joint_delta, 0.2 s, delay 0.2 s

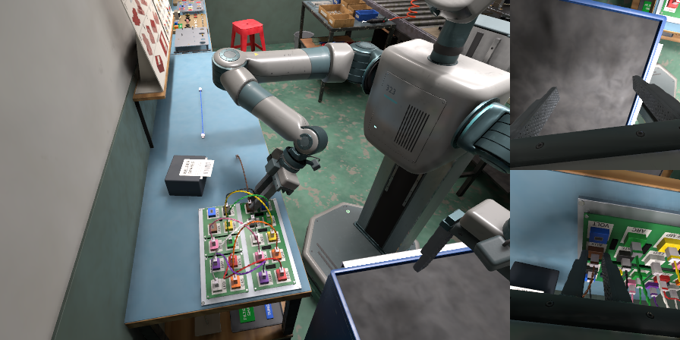R joints 94 20 -103 128 -122 100 -52, 556 -79 848, 55 -18 -82, 32 95 0, 24. L joints 129 68 -101 117 -66 106 -130, 452 400 1063, 0 0 -100, 0 -100 0, 128. Torso joints 592. Base. Camera 805 403 1509, -33 -63 -70, -88 47 -1

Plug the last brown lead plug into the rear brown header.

R556480504525574502552503 L499501500501499499500500 T501 B500500500
